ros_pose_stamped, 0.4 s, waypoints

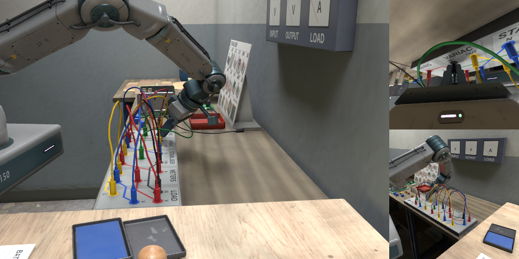R 453 259 49, -63 17 -75, -28 -96 1, 11. Base. Camera 696 -800 354, -14 96 -26, 99 14 -1
pose: {position: {x: 0.4526, y: 0.2595, z: 0.0488}, orientation: {x: -0.927, y: 0.132, z: 0.347, w: 0.045}}
gripper: {position: 0.0109}
base: {forward: 0.0000, left: 0.0000, turn_left: 0.000}

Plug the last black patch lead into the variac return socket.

pose: {position: {x: 0.4527, y: 0.2597, z: 0.0475}, orientation: {x: -0.929, y: 0.133, z: 0.343, w: 0.043}}
gripper: {position: 0.0071}
